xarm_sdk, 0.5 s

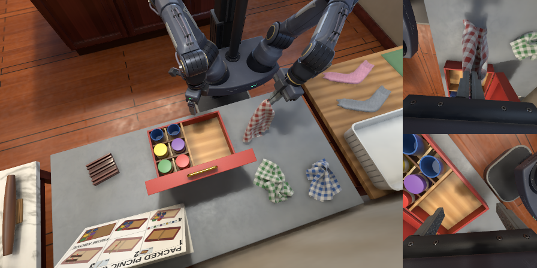R 331 -318 1011, 0 1 -100, -82 57 1, 100. L 436 -48 1044, 0 -35 -94, 100 1 0, 2. Base. Camera 759 -421 1730, -37 10 -93, 29 96 -2
right.set_servo_cartesian([331.1, -318.1, 1011.3, 179.6, 0.4, -125.0])
right.set_gripper_position(769)
left.set_servo_cartesian([435.9, -48.4, 1043.6, -179.9, 20.7, 90.4])
left.set_gripper_position(19)
base.move(0.0, 0.0, 0.0)

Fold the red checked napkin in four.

right.set_servo_cartesian([331.2, -318.0, 1011.2, 179.5, 0.3, -125.0])
left.set_servo_cartesian([439.8, -88.7, 1138.6, -179.9, 34.3, 90.4])
left.set_gripper_position(2)
base.move(0.0, 0.1, 0.0)
